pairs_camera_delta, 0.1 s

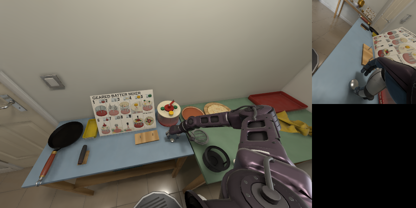R 114 224 699, 0 72 70, -99 -12 12, 38, tips 13 14 105, 20 65 105, 5 65 105, -8 34 55, -18 33 50. Base. Head -21 44. Camera 706, 0 -72 -70

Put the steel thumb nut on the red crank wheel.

position x=+0 y=+3 z=+3 grip=+1 thumb thumb_x=+0 thumb_y=+0 thumb_z=+0 index index_x=+0 index_y=+0 index_z=+0 middle middle_x=+0 middle_y=+0 middle_z=+0 ring ring_x=+0 ring_y=+0 ring_z=+0 little little_x=+0 little_y=+0 little_z=+0 | base forward=+0 left=+0 turn_left=+0.0
